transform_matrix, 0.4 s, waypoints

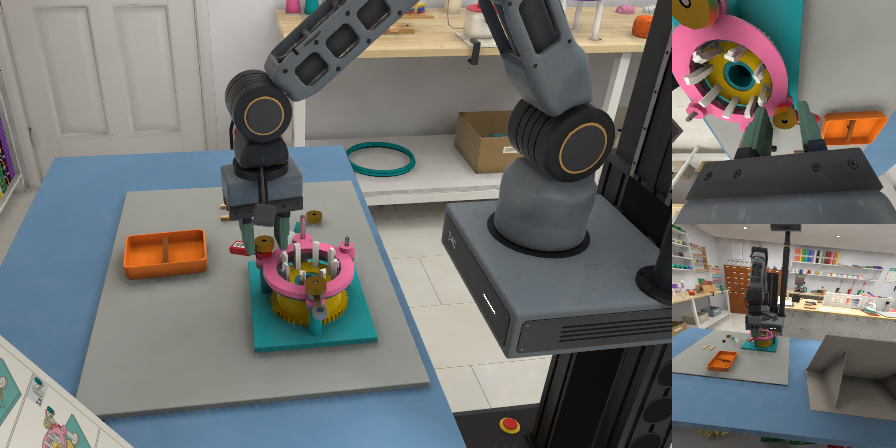R 495 67 110, -1 -1 -100, 99 16 -1, 33. Base. Camera 529 799 573, -15 -84 -52, -99 16 3
matrix: -0.157 0.988 -0.012 0.495 0.988 0.157 -0.005 0.067 -0.003 -0.012 -1.000 0.110; gripper: 0.033
base: 0.000 0.000 0.000

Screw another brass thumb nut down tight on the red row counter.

matrix: -0.568 0.823 -0.007 0.495 0.823 0.568 -0.008 0.066 -0.003 -0.010 -1.000 0.110; gripper: 0.000
